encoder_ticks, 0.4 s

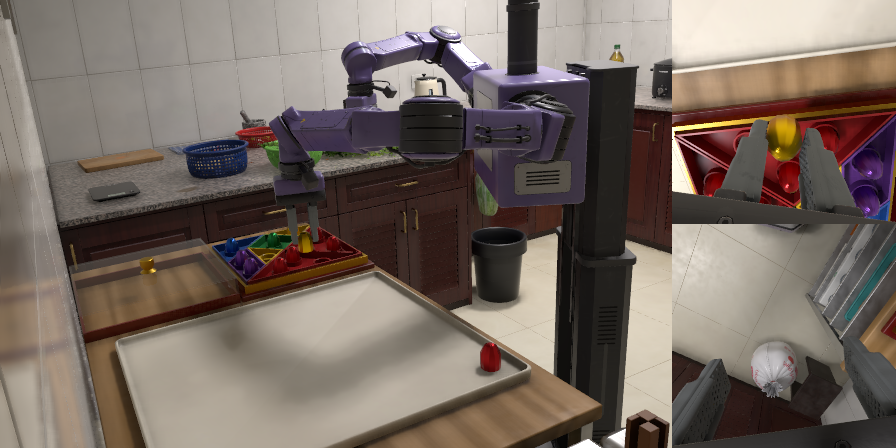R joints 150 61 46 124 85 103 -140, 400 -245 200, 0 0 -100, 36 93 0, 94. L joints 106 48 74 99 -48 -102 3, 516 208 107, -1 0 -100, 98 21 -1, 29. Torso joints 727. Base. Camera 348 1365 502, 8 -95 -31, -99 -6 -8
3751,2740,2571,3453,3013,3225,454,94,3255,2595,2888,3178,1505,888,2081,29,727,0,0,2048

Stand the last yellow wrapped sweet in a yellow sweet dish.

3751,2740,2571,3453,3013,3225,454,94,3208,2357,2902,2906,1524,903,2039,25,727,0,0,2048
